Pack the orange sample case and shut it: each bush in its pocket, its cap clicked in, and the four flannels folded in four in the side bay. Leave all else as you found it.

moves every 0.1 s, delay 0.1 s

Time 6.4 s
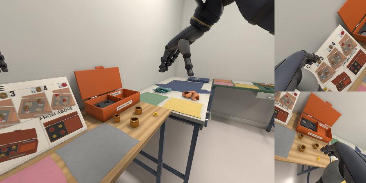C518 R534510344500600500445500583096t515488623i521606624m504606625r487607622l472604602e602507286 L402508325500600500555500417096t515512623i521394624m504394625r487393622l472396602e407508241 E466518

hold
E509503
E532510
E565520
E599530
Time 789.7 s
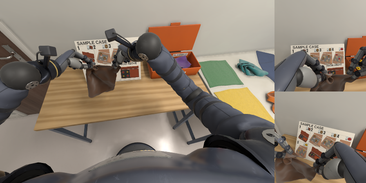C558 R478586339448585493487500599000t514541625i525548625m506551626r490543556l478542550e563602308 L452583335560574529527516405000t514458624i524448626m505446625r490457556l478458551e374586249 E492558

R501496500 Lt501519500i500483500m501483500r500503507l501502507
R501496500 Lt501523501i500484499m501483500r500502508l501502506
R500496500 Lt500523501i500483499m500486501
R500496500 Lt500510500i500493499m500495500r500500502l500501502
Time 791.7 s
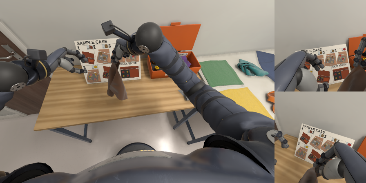C558 R477580340453588495478494597000t514541625i525547625m506551626r490543556l478542550e564595314 L445580332550580533519527406037t515479624i524428626m506427625r490460566l479461560e369578242 E492558

R498495503507492495500 L491506494509505514500
R498496502507493495500 L491506494509505514500
R498496502507493495500 L491507494508504514500
R498495502506492495500 L491507494508504514500
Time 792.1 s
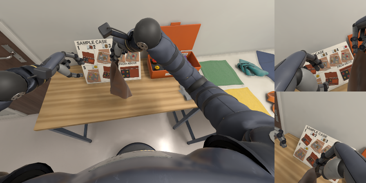C558 R477579341460592499467487593000t514541625i524547625m506551626r490543556l478542550e565591316 L441583330536584541505542409037t515479624i524428626m506427625r490460566l479461560e366572234 E492558

R498495502506492495500 L491507494508505514500
R498496502507492494500 L492507494508505513500
R498496502507493495500 L494505496506503509500
R498496502506493496500
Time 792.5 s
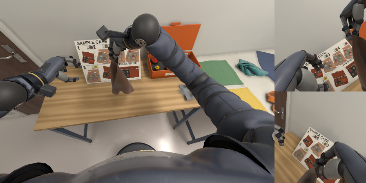C558 R476577343468595504455481587000t514541625i524547625m506551626r490543556l478542550e565587318 L436586328522585549490551415037t515479624i524428626m506427625r490460566l479461560e365565228 E492558

R499497501504496497500 L500501500
hold
R500500500500500500500
hold
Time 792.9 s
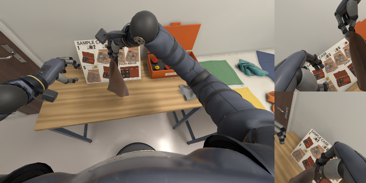C558 R476576343471595506450479584000t514541625i524547625m506551626r490543556l478542550e565586319 L436586328521584550489552415037t515479624i524428626m506427625r490460566l479461560e365565228 E492558

hold
hold
hold
hold
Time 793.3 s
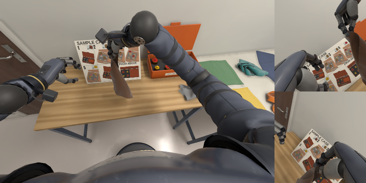C558 R476576343470595506450479584000t514541625i524547625m506551626r490543556l478542550e565586319 L436586328521584549489552415037t515479624i524428626m506427625r490460566l479461560e365565228 E492558

hold
hold
hold
hold
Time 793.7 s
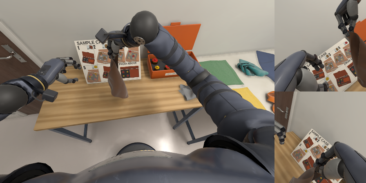C558 R476576343470595506450479584000t514541625i524547625m506551626r490543556l478542550e565586319 L436586328521584549489552415037t515479624i524428626m506427625r490460566l479461560e365565228 E492558

hold
hold
hold
hold
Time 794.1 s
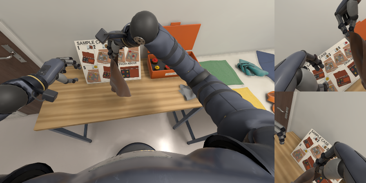C558 R476576343470595506450479584000t514541625i524547625m506551626r490543556l478542550e565586319 L436586328521584549489552415037t515479624i524428626m506427625r490460566l479461560e365565228 E492558

hold
hold
hold
hold
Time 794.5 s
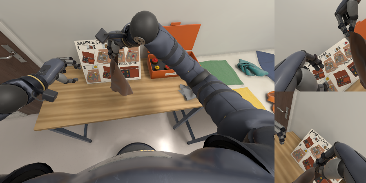C558 R476576343470595506450479584000t514541625i524547625m506551626r490543556l478542550e565586319 L436586328521584549489552415037t515479624i524428626m506427625r490460566l479461560e365565228 E492558

hold
hold
hold
hold
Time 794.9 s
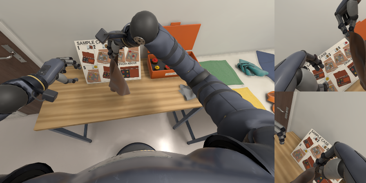C558 R476576343470595506450479584000t514541625i524547625m506551626r490543556l478542550e565586319 L436586328521584549489552415037t515479624i524428626m506427625r490460566l479461560e365565228 E492558

hold
hold
hold
hold
